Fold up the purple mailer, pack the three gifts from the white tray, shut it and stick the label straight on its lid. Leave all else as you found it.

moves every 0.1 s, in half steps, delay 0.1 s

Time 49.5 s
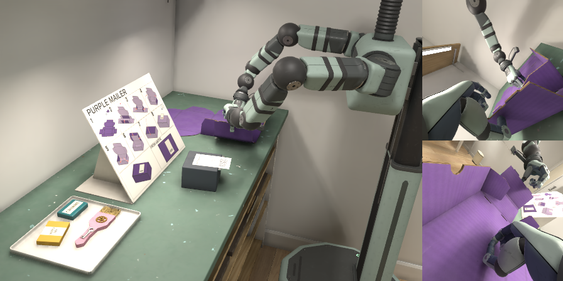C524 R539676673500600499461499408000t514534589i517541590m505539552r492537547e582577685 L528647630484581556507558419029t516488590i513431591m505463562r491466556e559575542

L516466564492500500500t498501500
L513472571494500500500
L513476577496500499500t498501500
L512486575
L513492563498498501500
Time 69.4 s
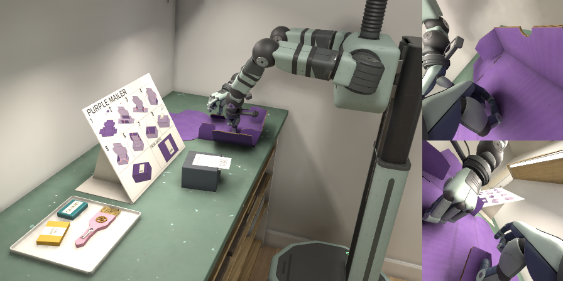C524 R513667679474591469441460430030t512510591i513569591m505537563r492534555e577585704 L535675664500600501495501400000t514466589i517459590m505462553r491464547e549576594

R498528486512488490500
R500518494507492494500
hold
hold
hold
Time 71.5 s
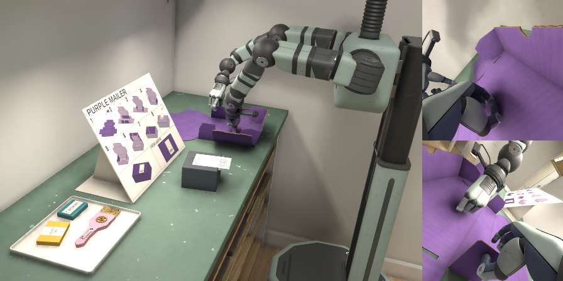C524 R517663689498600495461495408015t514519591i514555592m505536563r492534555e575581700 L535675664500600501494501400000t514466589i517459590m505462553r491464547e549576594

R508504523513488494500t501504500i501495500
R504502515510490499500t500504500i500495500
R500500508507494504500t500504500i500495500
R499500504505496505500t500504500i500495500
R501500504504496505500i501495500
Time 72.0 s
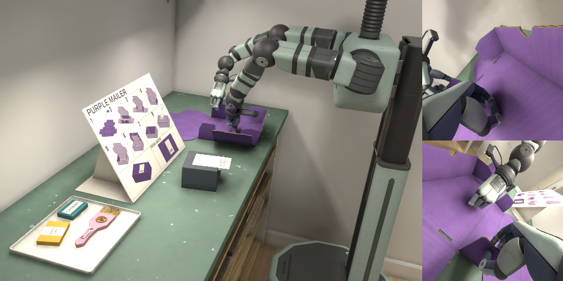C524 R518664693498600504469504405005t515524591i515548592m505536563r492534555e575581699 L535675664500600501495501400000t514466589i517459590m505462553r491464547e549576594

R501500504504496505500t500498499i501495499
R499500504504496505500t500502498i500498498
R500500506506496507500t501509496i501493495m500500498r500500498
R502500506506496507500t502518491i503487490m500500497
R501500504504496505500t503521488i504485488r500500497
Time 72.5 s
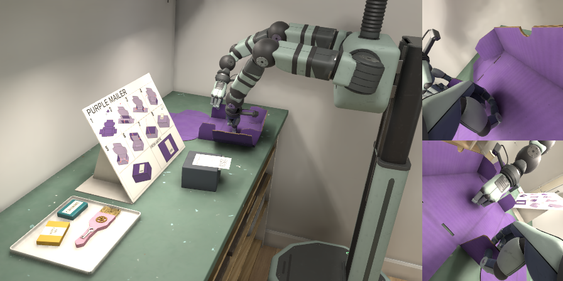C524 R518663694491599509473507404000t515528590i517540589m505537561r492534553e574577696 L535675664500600501494501400000t514466589i517459590m505462553r491464547e549576594

R501498504504496505500i503487490m500500497
R500500506504496505500t503521488i504485489r500500498
R499500504504496505500t503522487i504484488m500500497r500500498
R500500506506496507500t503522486i504483487r500500498
R498500507506496507500m500500497r500500498
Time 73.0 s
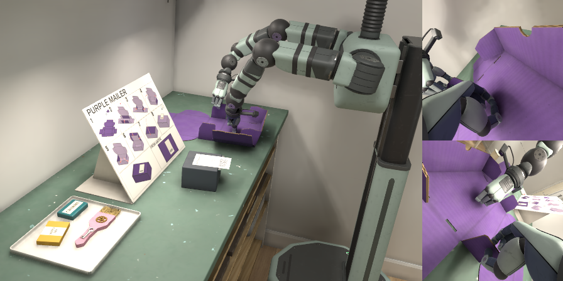C524 R519663695486598513476509403000t515529591i517541590m505537558r492534550e573574694 L535675664500600501495501400000t514466589i517459590m505462553r491464547e549576594

R498502507505496505500
R498500507505496505500i504483486m500500498r500501498
R498500507506496507500m500500498
R496500509504496507500
R496500509504496505500m500500498r500501499
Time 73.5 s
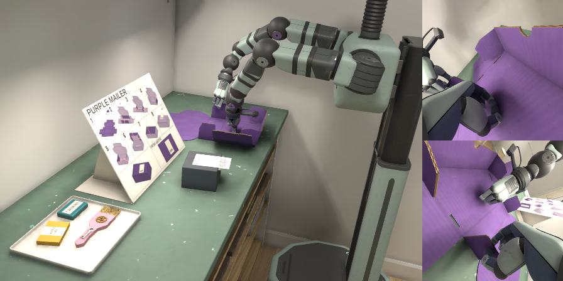C524 R519663696480597516480512403000t515529591i517541590m505537554r492535548e573573691 L535675664500600501495501400000t514466589i517459590m505462553r491464547e549576594

R498500509505498505500
R507494504505498505500
R516490500504500505500
R527488499502500506500
R532488497502500506500
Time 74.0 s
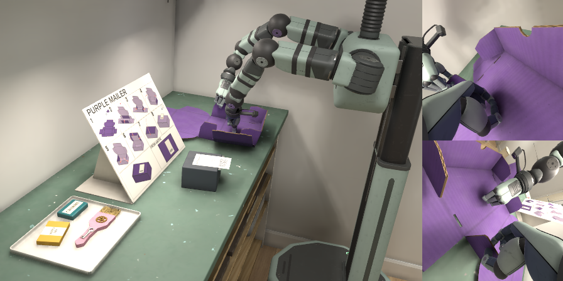C524 R522661696474595519481514403000t516530591i516541591m505537553r492536547e572568687 L535675664500600501494501400000t514466589i517459590m505462553r491464547e549576594

R538492496502500506500
R540496493502500506500t502521484i505482483r500501499 L504526493496500501500
R542500493502498508500
R542506493503498510500
R540512493503500512500
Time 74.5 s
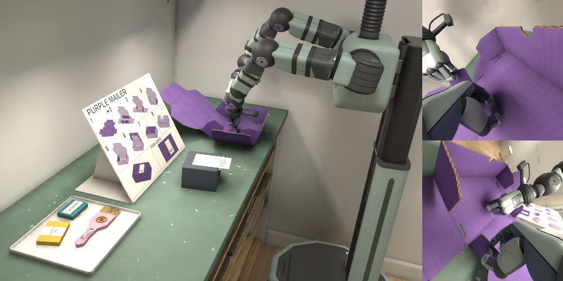C524 R530660695466592520481514403000t516530591i516541591m505537553r492536546e572562681 L535675664500600501494501400000t514466589i517459590m505462553r491464547e549576594

R538518494501500512500
R536522494498498515500
R534526495493496521500e503514543
R530530496492498523500e509516562
R526532497492498525500i504483485m500500501e513522571 L502526493
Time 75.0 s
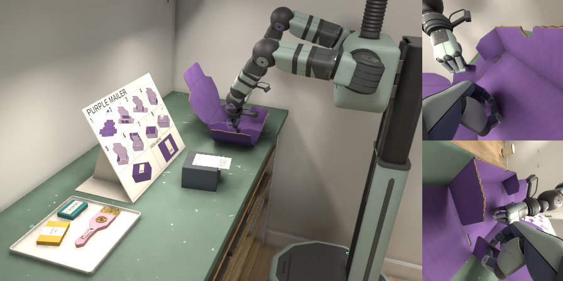C524 R538664693446583517480507402000t514528591i517540590m506538551r492537546e573563688 L535675664500600501494501400000t514466589i517459590m505462553r491464547e549576594

R522534496493498527500e517536576
R518536497492500525500e518546574
R510528499494500514500
R502520499
Ri504486487
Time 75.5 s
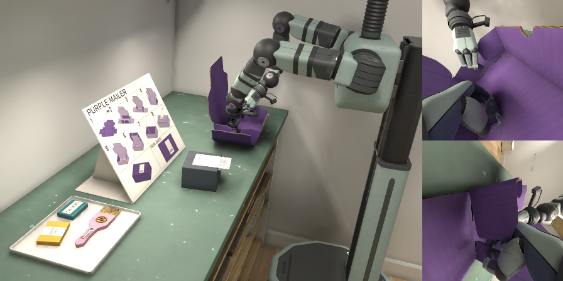C524 R542667693434573514480501402000t512527591i517538590m506539551r492537546e577569701 L535675664499600501494501400000t514466589i517459590m505462553r491464547e549577594

hold
hold
R501522498
R505530496e504520515
R503528497e504518515
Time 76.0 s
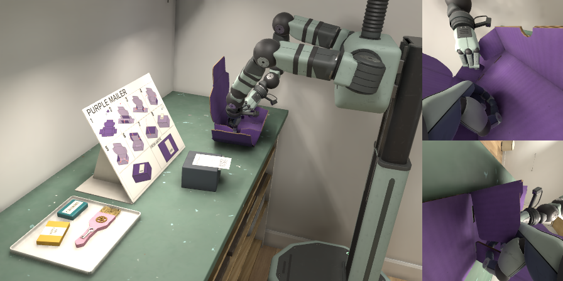C524 R543669693434573515480501402000t510527591i517538590m506539551r492537546e577570703 L535675664499600501494501400000t514466589i517459590m505462553r491464547e549577594

hold
hold
hold
hold
L521490480496490499500
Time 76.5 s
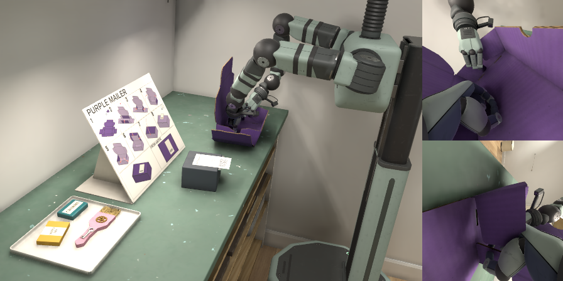C524 R543669692434574514480501402000t510527591i517538589m506539552r492537546e578571703 L535675664500600501494501400000t514466589i517459590m505462553r491464547e549577594

R494514500e506506513 L541454468496480499500
Re509504518 L550424470501474502500t505479485
L557420466501472502500i505518484
R501510498 L563434464500470500500
L565450464500468500500t505480485e516442481
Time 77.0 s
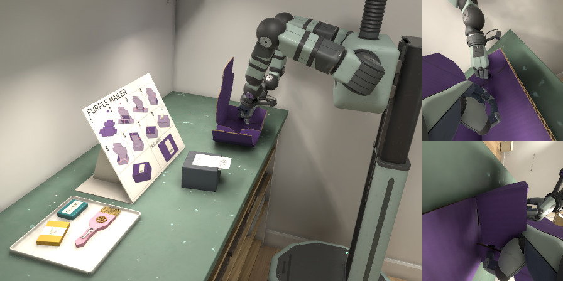C524 R542670693435575514480501402000t511527591i517538589m506539553r492537546e579570705 L549659655499600500519500402000t514465590i516458591m505462553r491464547e552555587

L568464461500468500500i505518484e517456493
L568476462498468499500e522462511
L566494467498472499500t504483488i504515488m500499498r500499498
L555514474500480500500t503488492i503511492
L533526485500488500500t502493495i502507495m500499498r500499498
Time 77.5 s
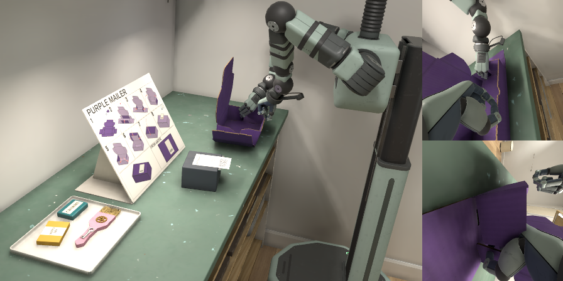C524 R542670693435575514480500402000t511527591i517538589m506539553r492537546e579570705 L566655646500600500544500410000t514465590i516458591m505461552r491463546e557548591

L509530495t501499498i501502498m500499498r500499498
L496532499t501500499i501500499m500501501r500500501
L492528500t501500499m500502503r500501503
L486516502m500502505r500501504
L476506504m500501504r500501504
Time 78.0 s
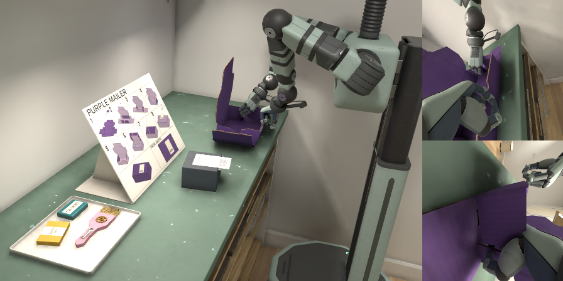C524 R542670693435575514480500402000t511527591i517538589m506539553r492537546e579570705 L566662646500600499546500411000t514466590i517457591m505463553r491464548e555554593

L470500504
R501510498501500502500 L468502505m500499503r500501502
R501510498503500510500e507520519 L478504502
R501510498503500520500e516528535
R504510499504498524500e522536544
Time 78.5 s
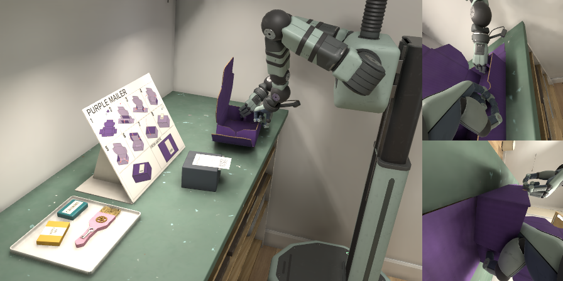C524 R542670692429569515480501402000t511527591i517538589m505539553r492537546e581572709 L561661648499600500546500411000t514467590i517457591m505463556r491465551e554554591

R502510499506498523500e524536541 Lm500500501
R502510499504500513500e519528530
Re508524514
hold
hold
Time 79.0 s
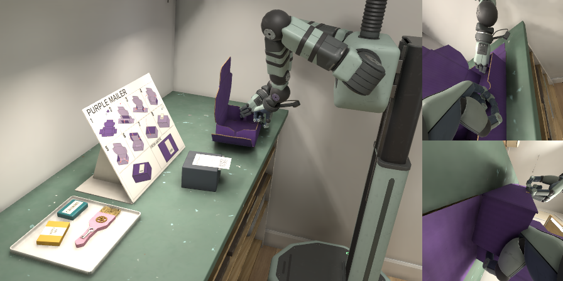C524 R542669692424563516480500402000t511527591i517538589m506538553r492537546e584574714 L561661648499600500546500411000t514467590i517457591m506463556r491465551e554554591

L501466487499502504500m500500501
L499430475503504510500t500507508i498492508m500500502r500500501
L481426460506508513500t498527515i496471516m500500504r500501503
R504516499 L460442447508510514500t497540512i496456511m500500505r500501504
L446454438508512514500t500534505i498466503r500501504
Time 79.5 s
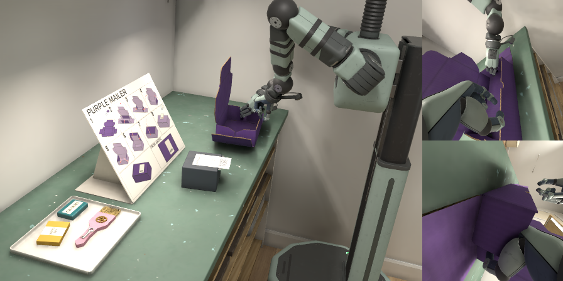C524 R542669692424563516480500402000t511527591i517538589m506538553r492537546e584574714 L556647640490599504541508409032t513490604i513429607m506463560r492466553e556542577

L441460435508512514500t500520499i500481497r500500502e497500368
L443464435508512514500t500509498i500494498
L446468432508512514500
L450480425511506516500
L459496418513500517500t501500500
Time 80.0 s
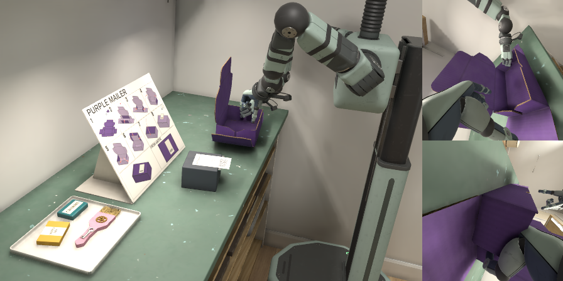C524 R542669692424563516480501402000t511527591i517538589m506539553r492537546e584574714 L540638621477596514530521407062t512511603i513411604m505463562r492466555e559545542

L468510413515494519500t501500500
L477522411515492519500
L481528410513490517500
L483526417513490517500i500501500
L491516451509494510500
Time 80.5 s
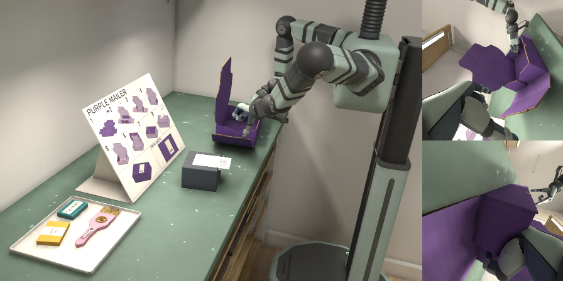C524 R542669692424563516480501402000t511527591i517538589m506539553r492537546e584574714 L533643597460588525532539414061t513511603i513411604m505463562r491466555e572565511

hold
L499500502
hold
hold
hold
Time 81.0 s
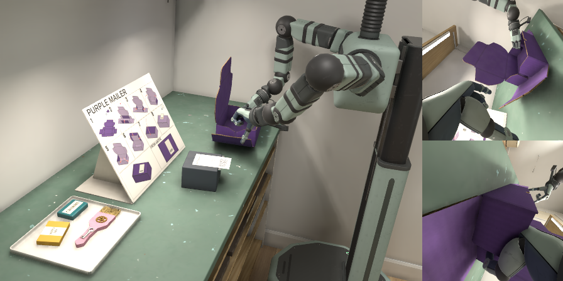C524 R542669692424563516480501402000t511527591i517538589m506539553r492537546e584574714 L532644595459587526532540414061t513511603i513411604m505463562r491466555e574567509

L498500501
hold
L499500502
hold
hold
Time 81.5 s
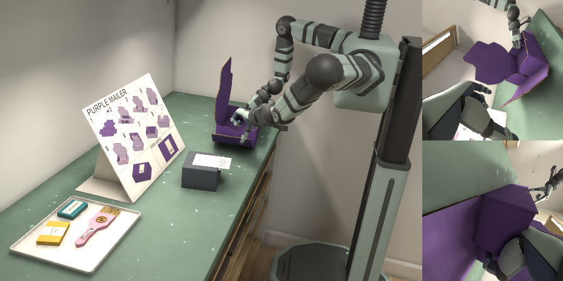C524 R542669692424563516480501402000t511527591i517538589m506539553r492537546e584574714 L531644595459587526532540414061t513511603i513411604m505463562r491466555e574567509

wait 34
Lm500500502
Li502499500m499499514r500501508
Li504499500m498483533r499494529
Li504500501m498462539r498473544
Lm499454527r498450536
Lm500464509r499454517
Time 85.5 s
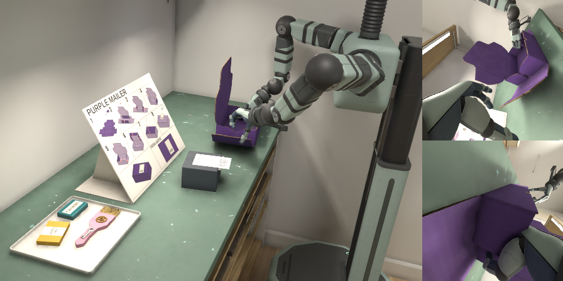C524 R542669692424563516480501402000t511527591i517538589m506539553r492537546e584574714 L531644595459587526532540414078t513511603i517410604m503430605r490442601e574567509

Lm500480500r500471502
Lr500486498
Lr500493499
hold
hold
hold
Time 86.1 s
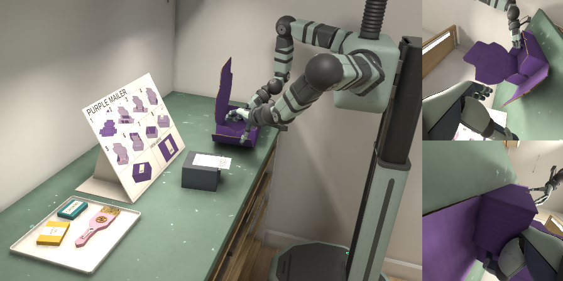C524 R542669692424563516480501402000t511527591i517538589m506539553r492537546e584574714 L531644595459587526532540414081t513511603i517411604m503411605r489410602e574567509

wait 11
L499510496501500502500t499496501i500501500m500501500r500501500
L495520489499500502500t499490502i500504501m500504500r500504500
L494526487t500487502i500507501m500508500r500508500
L492526488501498502500t500487501i500509501m500510500r500510500
L493526491t500490500i500510500m500511500r500510500
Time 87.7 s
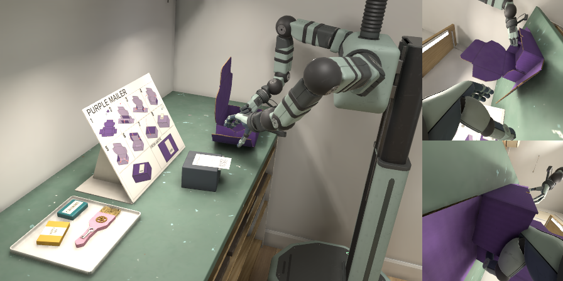C524 R542669692424563516480501402000t511527591i517538589m506539553r492537546e584574714 L530649592458587526532541414067t513499605i517419606m503418605r489418602e573570509

L497528497t500497500i500509500m500507500r500510500
L499530502t500498500i500503500m500505500r500504500
L499532504501500502500i500499500m500501500r500504500
L498530509t500489499i500503500m500502500
L500524515502500501500t500501500i501500500r500501500
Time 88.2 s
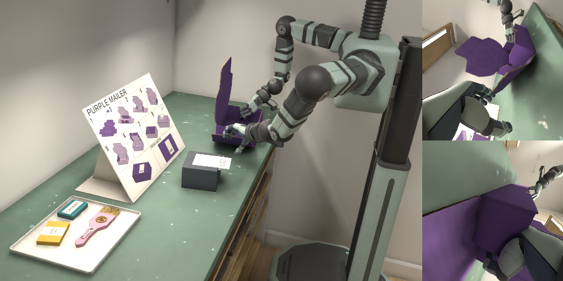C524 R542669692424563516480501402000t511527591i517538589m506539553r492537546e584574714 L529658592457586526531542415050t513489605i517427606m503426605r490428602e568576513

L502512531502504499500t500501500m500501500r500501500
L507498548500510500500t500504500i500501500m500502500
L507478556498514501500
L508464558500518500500i500502500
L505458557501520502500
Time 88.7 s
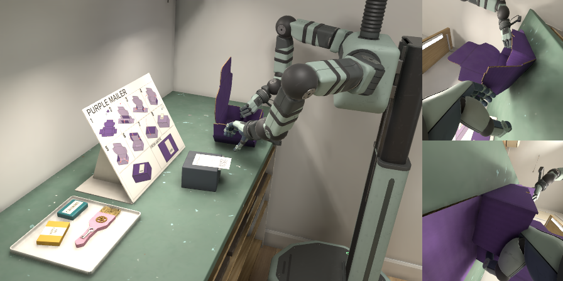C524 R542669692424563516480501402000t511527591i517538589m506539553r492537546e584574714 L530655604460586531522542412052t513493605i518428606m503428605r490428602e561574520

L507464554499522502500e483472528
L505470557499524502500
L506478559499526502500
L505484563501530502500
L504490565501532502500
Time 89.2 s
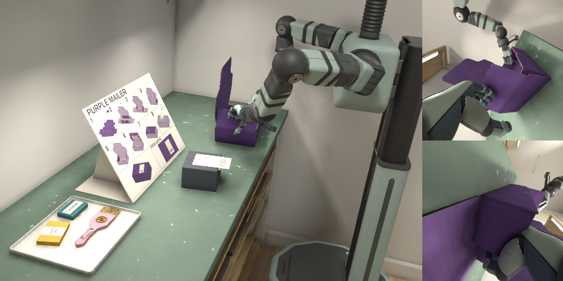C524 R542669692424563516480501402000t511527591i517538589m506539553r492537546e584574714 L532648620466585540500542409051t513493605i518429606m503429605r490428602e555568531

L504498565501532502500
L504504559501528502500i500498499
L507514554497520505500
L506524546494510508500
L506532536489506507500i500495500
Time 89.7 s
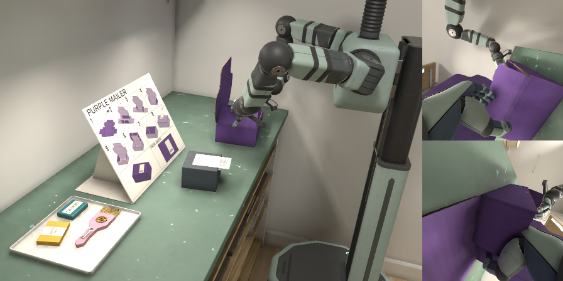C524 R542669692424563516480501402000t511527591i517538589m506539553r492537546e584574714 L533651636472585544478539411051t513493605i517431605m503429605r490428602e548569546

L506534528487504504500i500495501
L504522515
Li501498500
L500502500
Li501500500
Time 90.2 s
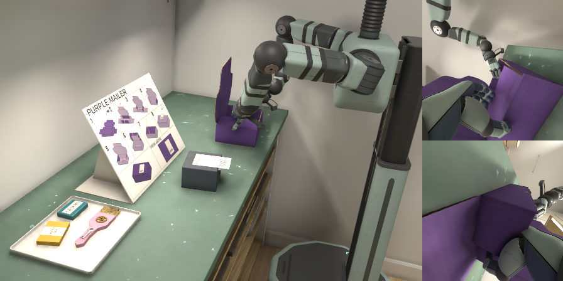C524 R542669692424563516480501402000t511527591i517538589m506539553r492537546e584574714 L534655639472587540476534409054t513493605i517425605m503429605r490428602e546570552

Li501501500
L501502502498500501500t500498500i501502500m500502500r500502500
L503512503494500500500t500499500i500506500m500505500r500505500
L505524505491498498500
L503536503486500495500i500506500r500504500
